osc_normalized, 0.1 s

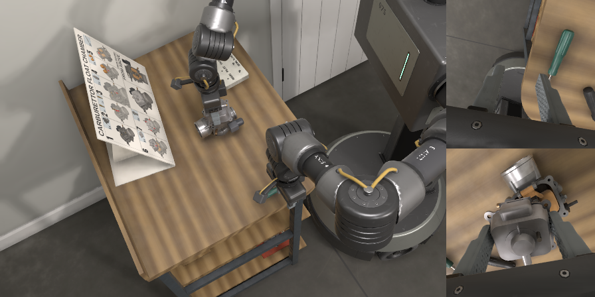R 580 -101 914, 0 0 -100, -8 -100 0, 67. L 470 208 888, 0 0 -100, 22 -98 0, 40. Base. Camera 623 654 1989, -3 -50 -86, -96 26 -12

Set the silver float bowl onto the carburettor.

[0.007, -0.032, -0.017, 0.001, 0.000, 0.114, -0.03, 0.000, 0.000, 0.000, 0.000, 0.000, 0.000, 0.28, 0.000, 0.000, 0.000]
